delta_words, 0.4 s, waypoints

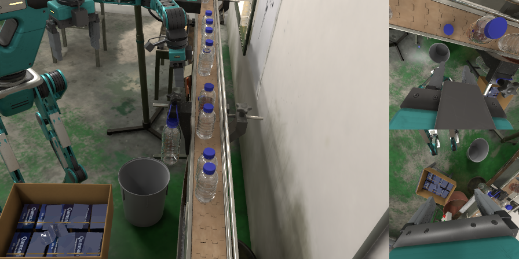R -256 463 836, 0 100 0, 72 0 69, 94. L 13 656 1037, 14 99 -3, 3 -4 -100, 44. Camera 1535, 6 64 76, 100 -10 0

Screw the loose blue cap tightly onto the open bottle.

L right 71 down 7 away 31 tipaway 2 ccw 5
